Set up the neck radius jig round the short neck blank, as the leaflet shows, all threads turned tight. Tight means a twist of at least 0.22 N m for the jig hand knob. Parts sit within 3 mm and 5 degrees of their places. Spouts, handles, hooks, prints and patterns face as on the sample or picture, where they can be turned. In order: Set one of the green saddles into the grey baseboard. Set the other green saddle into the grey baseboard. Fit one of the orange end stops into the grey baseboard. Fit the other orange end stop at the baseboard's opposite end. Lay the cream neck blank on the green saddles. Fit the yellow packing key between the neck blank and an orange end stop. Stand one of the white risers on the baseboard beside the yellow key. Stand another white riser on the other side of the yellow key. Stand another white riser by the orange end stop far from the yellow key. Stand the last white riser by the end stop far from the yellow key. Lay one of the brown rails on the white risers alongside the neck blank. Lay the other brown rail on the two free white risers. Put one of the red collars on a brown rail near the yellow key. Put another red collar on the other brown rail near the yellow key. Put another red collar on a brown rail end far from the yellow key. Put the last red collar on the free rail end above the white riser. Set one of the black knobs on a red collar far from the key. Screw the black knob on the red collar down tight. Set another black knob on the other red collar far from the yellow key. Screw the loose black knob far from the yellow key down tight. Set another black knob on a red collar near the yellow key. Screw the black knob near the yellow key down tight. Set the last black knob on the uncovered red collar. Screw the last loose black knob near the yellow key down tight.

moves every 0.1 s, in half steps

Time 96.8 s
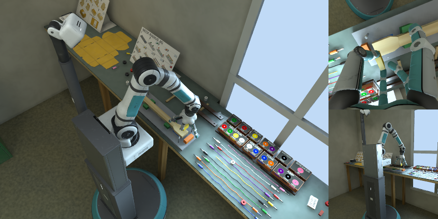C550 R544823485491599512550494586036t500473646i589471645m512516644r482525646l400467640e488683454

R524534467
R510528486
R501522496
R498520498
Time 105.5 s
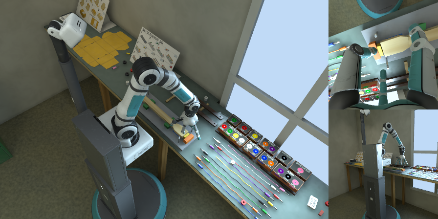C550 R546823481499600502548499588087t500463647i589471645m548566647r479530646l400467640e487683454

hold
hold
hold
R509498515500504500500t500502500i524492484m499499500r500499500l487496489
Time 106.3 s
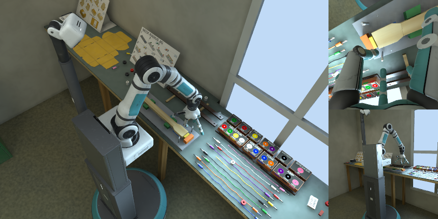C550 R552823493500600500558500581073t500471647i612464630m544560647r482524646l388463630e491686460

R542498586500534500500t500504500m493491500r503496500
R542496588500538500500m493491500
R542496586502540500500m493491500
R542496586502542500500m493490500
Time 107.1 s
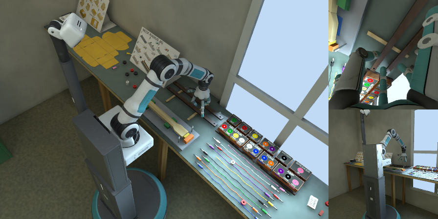C550 R572822532499600500595501531049t500475647i613464629m528539647r485520646l387463629e506701480

R542496586502540498500m493490500
R542498588502536500500m493490500
R542498586502534500500m493490500
R539498580502528500500m493490500
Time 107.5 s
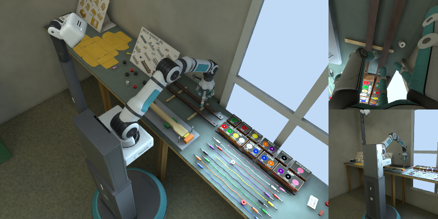C550 R580822550500600500600500506041t500475647i613464629m521529647r485520646l387463629e513715491

R536496575502522500500t500505498i499500501m498498498r503496498l501500501
R528496556502512498500t500501500i500500499m499499500r500499500l499500500
R519496535502504498500m499498500r500500501
R509496517t500501499i499500500m498497499r501499499l501500501
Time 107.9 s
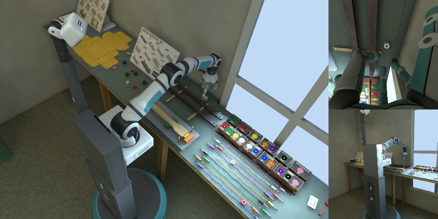C550 R588822566500600500600500492035t500477646i612464630m517524647r486519646l387463629e517729498

Rt500498500i501500499m498497500r499501500l501500500
R500498498500500500500l499500499
Rt500498501
R499498496i500500501
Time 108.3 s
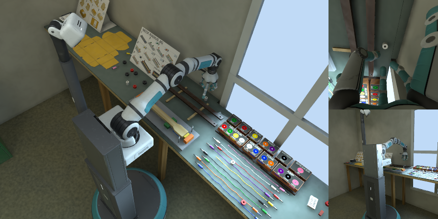C550 R588822566500600500600500492034t500475646i613464629m515521647r485520646l389464631e517730499

Rl497499497
Ri500500501
hold
hold
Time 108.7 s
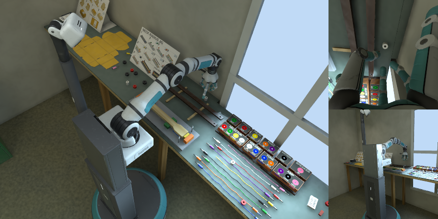C550 R588822566500600500600500492034t500475646i612464630m515521647r485520646l388464630e517730498

hold
R504518499
R507542503
R507568505
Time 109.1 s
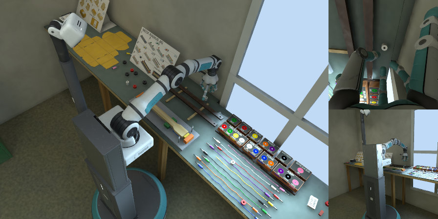C550 R589828567500600500600500492034t500475646i612464631m515521647r485520646l388464630e519734499

R507580503
R504568499
R502546498
R500522498i502499498
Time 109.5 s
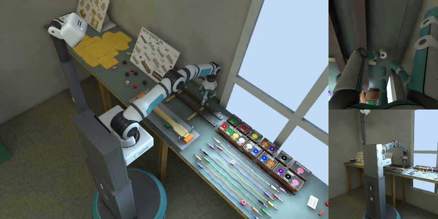C550 R590842568500600500600500492034t500475646i611464631m515521647r485520646l388464630e521743501

hold
hold
Ri500500499
hold
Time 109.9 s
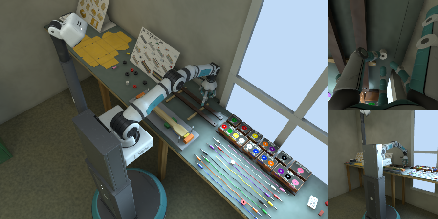C550 R590842568500600500600500492034t500475646i612464630m515521647r485520646l388464630e521743502

hold
hold
Ri501500500
R499496496i500500501
Ri500500501
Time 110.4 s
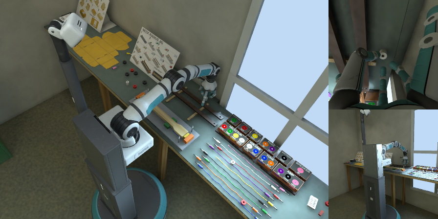C550 R590842568500600500600500492034t500475646i614463628m515521647r485520646l388464630e521743502

hold
hold
R499516496
R499534496
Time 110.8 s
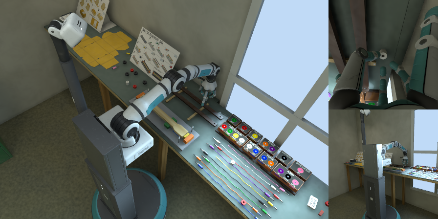C550 R590843568500600500600500492034t500475646i612464630m515521647r485520646l388464630e521744502

R499538496
R497530496
R498516498
hold
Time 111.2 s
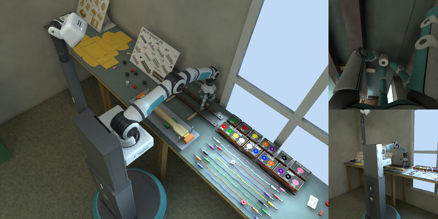C550 R590851567500600500600500492034t500475646i612464630m515521647r485520646l388464630e522748502

hold
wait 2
Rt500503500m498497500r502498501l499500499
Rt500505500m497496500r502497501
Rm497496500r503497500
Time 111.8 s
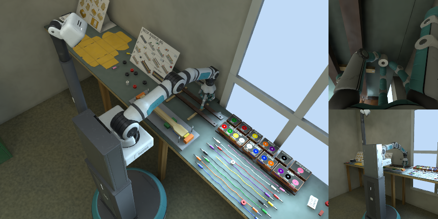C550 R590851567500600500600500492028t500478647i612464630m513518647r486518647l389464631e522748502

Rt500502500l498499498
Rt500503498i499500500m498497498r503497498l499499499
Rt500501500i501500499m499499500r501499500l498499498
Rt500501500m499499500r500499500
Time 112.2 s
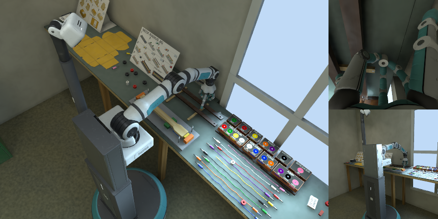C550 R590851567500600500600500492023t500481646i610465632m512516646r489516646l388464630e522748502

Rt500503499i501500499m498498499r501498499l501500501
Ri498500502m498497498l504501503
Rt500504498i496501503r502497498l505502505
R499488496t500503499i497501503r502498499l505502504
